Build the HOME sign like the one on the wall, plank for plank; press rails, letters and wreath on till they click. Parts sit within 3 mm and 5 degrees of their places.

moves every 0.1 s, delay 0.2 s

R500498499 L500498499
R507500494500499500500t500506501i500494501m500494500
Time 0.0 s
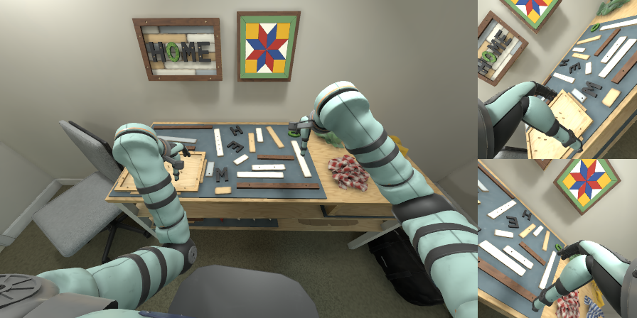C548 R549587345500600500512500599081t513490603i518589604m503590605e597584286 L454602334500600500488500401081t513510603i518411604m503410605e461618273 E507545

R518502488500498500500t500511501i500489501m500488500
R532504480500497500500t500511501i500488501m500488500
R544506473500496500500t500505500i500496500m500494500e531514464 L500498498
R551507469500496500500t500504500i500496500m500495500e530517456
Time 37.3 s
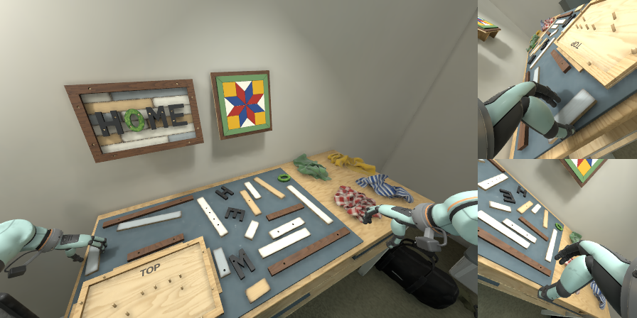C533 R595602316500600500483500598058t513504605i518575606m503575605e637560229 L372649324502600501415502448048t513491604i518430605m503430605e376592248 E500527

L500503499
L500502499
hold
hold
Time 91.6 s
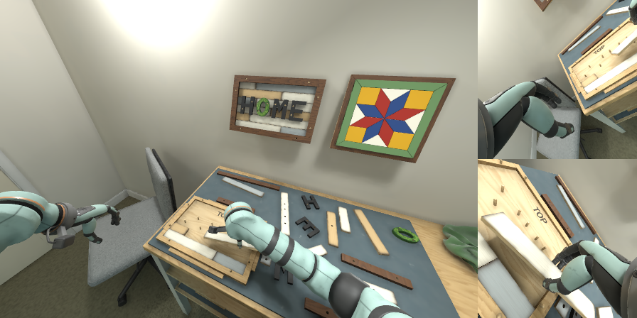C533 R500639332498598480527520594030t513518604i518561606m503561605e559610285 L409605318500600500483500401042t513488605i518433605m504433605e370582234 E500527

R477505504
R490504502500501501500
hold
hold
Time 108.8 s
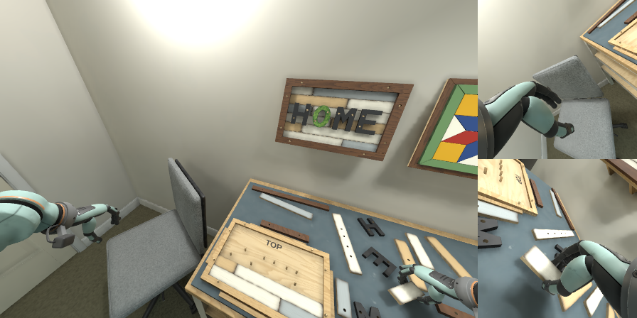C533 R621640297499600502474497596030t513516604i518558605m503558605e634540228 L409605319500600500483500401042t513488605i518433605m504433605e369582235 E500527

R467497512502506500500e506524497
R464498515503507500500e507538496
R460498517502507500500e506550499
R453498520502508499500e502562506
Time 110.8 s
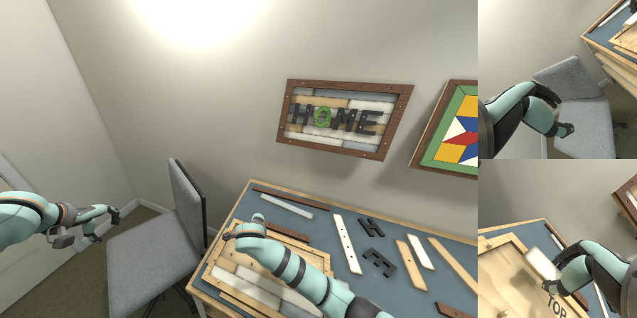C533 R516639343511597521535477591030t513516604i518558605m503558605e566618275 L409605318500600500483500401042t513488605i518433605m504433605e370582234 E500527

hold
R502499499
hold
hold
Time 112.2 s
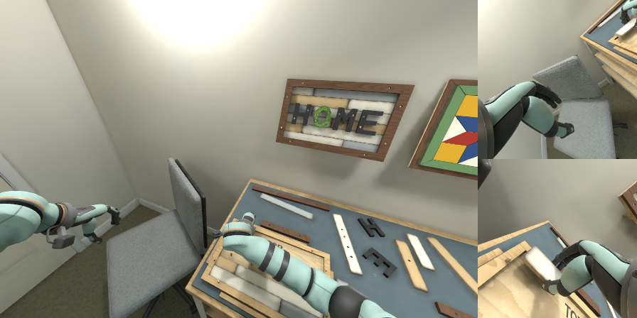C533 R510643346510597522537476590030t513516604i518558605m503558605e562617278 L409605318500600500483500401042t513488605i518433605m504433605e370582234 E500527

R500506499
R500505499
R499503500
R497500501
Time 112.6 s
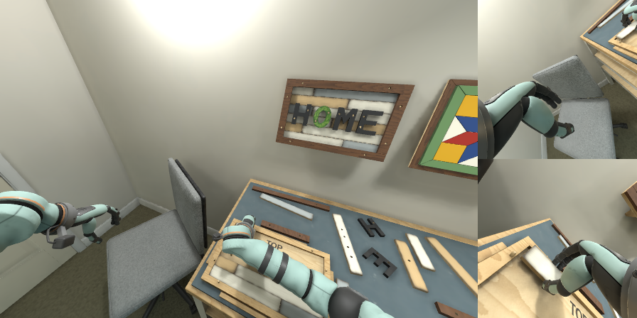C533 R510647346511597521537476590030t513516604i518558605m503558605e561617277 L409605318500600500483500401042t513488605i518433605m504433605e370582234 E500527

hold
hold
hold
Rt501507499i500496499m500498499
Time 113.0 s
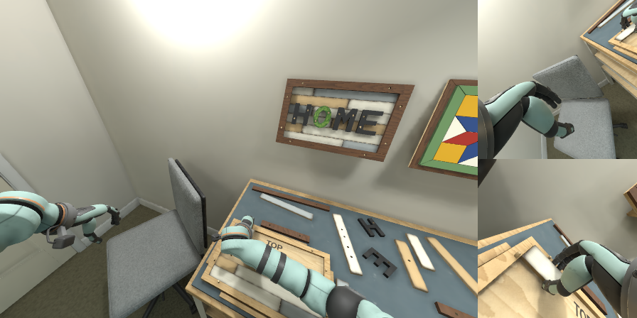C533 R509648347511597521537476590030t513516604i518558605m503558605e560617278 L409605318500600500483500401042t513488605i518433605m504433605e370582234 E500527

Rt501500500i500499500m500499500
Rt500499500i500501500m500501500
Rt500499500i500502500m500502500
Rt500498500i500503500m500503500
Rt500498500i500503500m500503500
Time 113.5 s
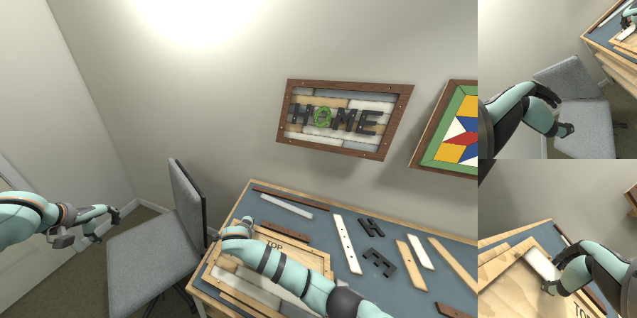C533 R509648347511597521537476590033t513514604i518559606m503559605e560617278 L409605318500600500483500401042t513488605i518433605m504433605e370582234 E500527

Rt499496500i500507500m500506500
Rt499498500m500506500
Rt499500500i500504500
Rt500501500
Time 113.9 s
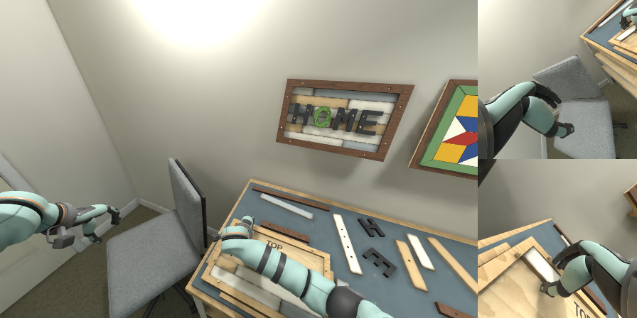C533 R509648347511597521537476590040t513511604i518564606m503563605e560617278 L409605318500600500483500401042t513488605i518433605m504433605e370582234 E500527

hold
R501498499
R501497499
R501497499
R501497501
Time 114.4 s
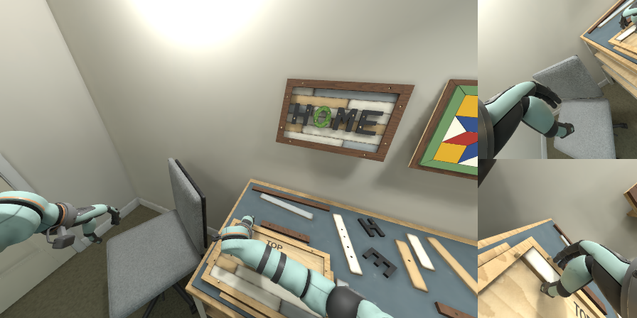C533 R509648347511597521537476590042t513512604i518566606m503567605e560617278 L409605318500600500483500401042t513488605i518433605m504433605e370582234 E500527

R502498503
R503498503
R503498503
R502498503
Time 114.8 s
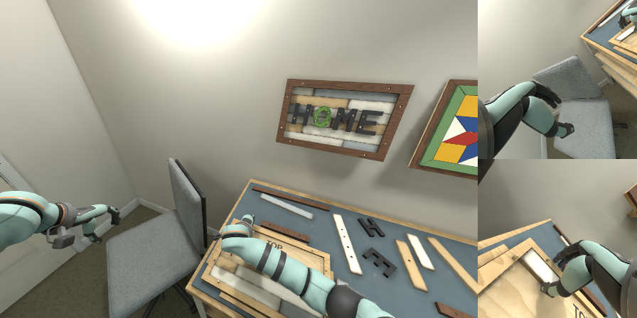C533 R510647348511597521537476590042t513512604i518566606m503567605e560616278 L409605318500600500483500401042t513488605i518433605m504433605e370582234 E500527

hold
R501498499t500502500
R500498497
R500493496t500503500
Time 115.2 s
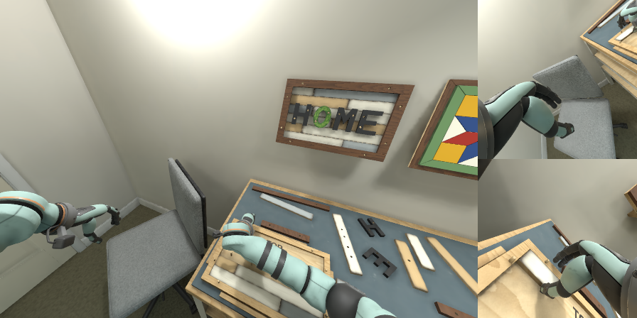C533 R510647349511597521537476590044t513510604i518566606m503567605e561616279 L409605318500600500483500401042t513488605i518433605m504433605e370582234 E500527

R500485496500500501500t500502500e500498502
R500481498495500503500
R501482500488500506500t500499500
R502486501486500507500
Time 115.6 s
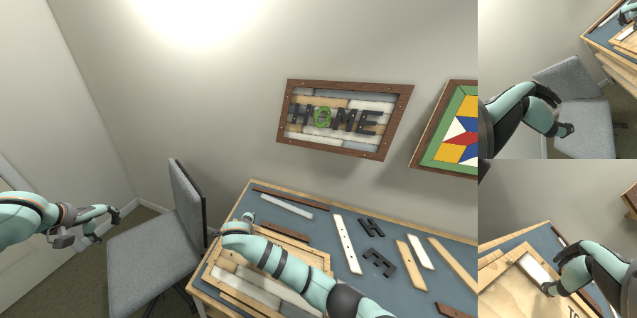C533 R510643348510597520537478590042t513513604i518566606m503567605e561616279 L409605318500600500483500401042t513488605i518433605m504433605e370582234 E500527

R502490501488500506500
R501493500492500504500
hold
hold
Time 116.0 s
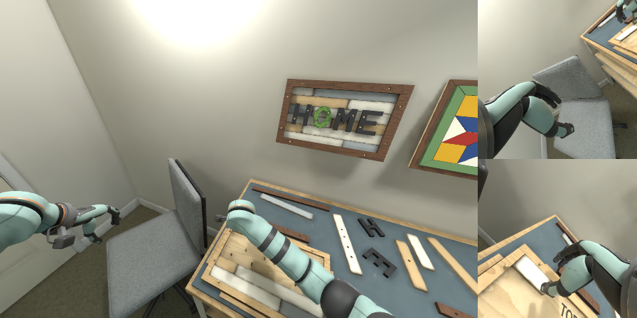C533 R510638348501600501538499592042t513512604i518566606m503567605e558614280 L409605318500600500483500401042t513488605i518433605m504433605e370582234 E500527

hold
R511499507500501500500t500495500i500506500m500506500
R522499515500503500500t500492500i500508500m500508500
R533499523501504500500e520490511
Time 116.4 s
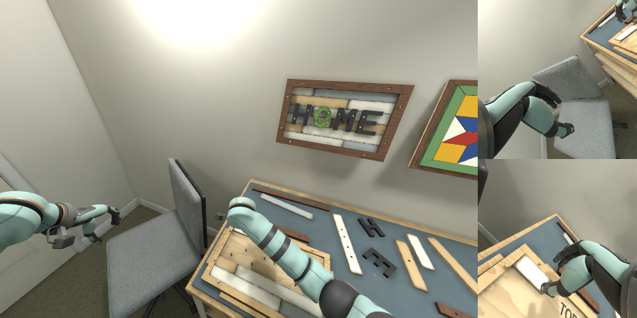C533 R510638348500600500539500592043t513512604i518567606m503567605e557614280 L409605318500600500483500401042t513488605i518433605m504433605e370582234 E500527

R542498529501505500500e525486514
R546498532501505500500
R547498533501505500500
R547498533501505500500
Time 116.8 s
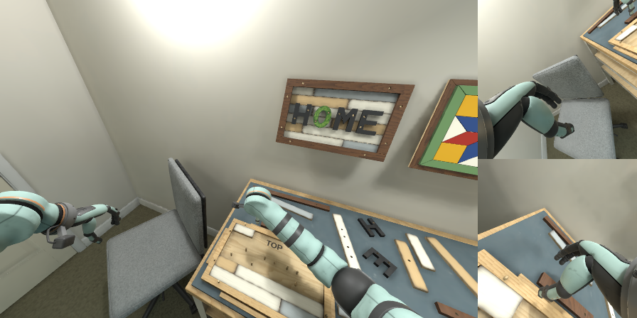C533 R526638360500600500545500589057t513504604i518574606m503574605e565610284 L409605318500600500483500401042t513488605i518433605m504433605e370582234 E500527

R546499533501505499500
R542504530501505499500
R537509525501503500500
R528512518502502500500
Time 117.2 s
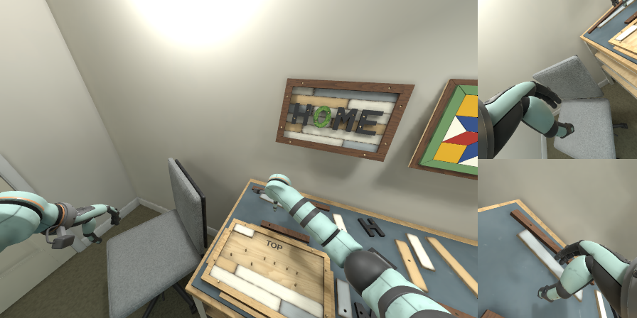C533 R546639375501600501552499586058t513504604i518574606m503575605e572602290 L409605318500600500483500401042t513488605i518433605m504433605e370582234 E500527

R517512511
R508507504
R502501500
hold
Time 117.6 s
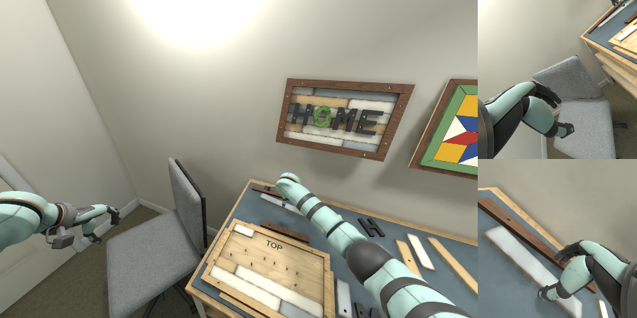C533 R556644383501600502554498584058t513504604i518574606m503575605e574597293 L409605318500600500483500401042t513488605i518433605m504433605e369582234 E500527

hold
hold
hold
R500498498
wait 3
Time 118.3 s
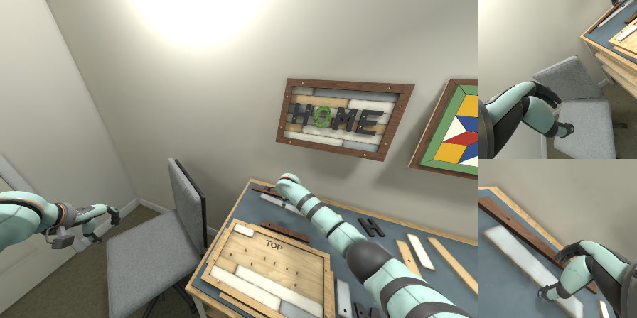C533 R556644383501600502554497584058t513504604i518574606m503575605e574597293 L409605318500600500483500401042t513488605i518433605m504433605e370582234 E500527

R500503500t500506500i500496500m501495500
R499508500499499500500
R498510499t500506500i500496500m500495500
R499511499t500505500i500496500m500495500
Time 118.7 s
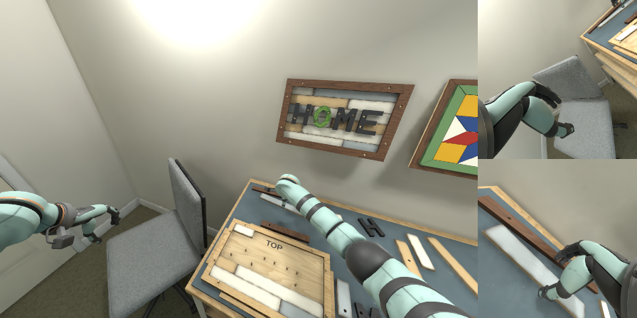C533 R556646383501600502554498584054t513506604i518573606m503572605e573597293 L409605318500600500483500401042t513488605i518433605m504433605e370582234 E500527

R501509499t500505500i500495500m500495500
R501505499m500495500
R501502498t500504500i500495500m500495500
Rt500504500i500495500m500495500
